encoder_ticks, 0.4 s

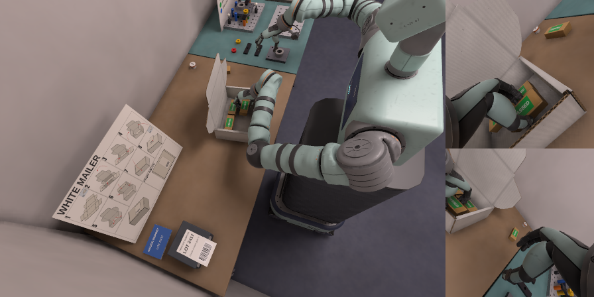R joints 12 67 -4 133 79 -91 63, 409 -304 162, 5 1 -100, 98 17 5, 51, tips 13 8 104, 17 71 105, 3 71 105. L joints 60 8 -67 91 57 -122 131, 443 -76 46, 3 1 -100, -99 -15 -3, 29, tips 13 -18 104, 18 -59 105, 3 -60 105. Torso joints 305. Base. Camera 228 515 896, 25 -38 -89, -93 -34 -12
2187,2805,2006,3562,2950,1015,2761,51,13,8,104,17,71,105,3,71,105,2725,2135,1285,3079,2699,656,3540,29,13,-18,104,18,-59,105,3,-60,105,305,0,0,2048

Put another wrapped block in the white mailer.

2186,2805,2007,3561,2950,1016,2759,51,13,8,104,17,71,105,3,71,105,2718,2136,1264,3058,2670,703,3526,14,15,-38,99,18,-45,101,3,-54,103,306,0,0,2048
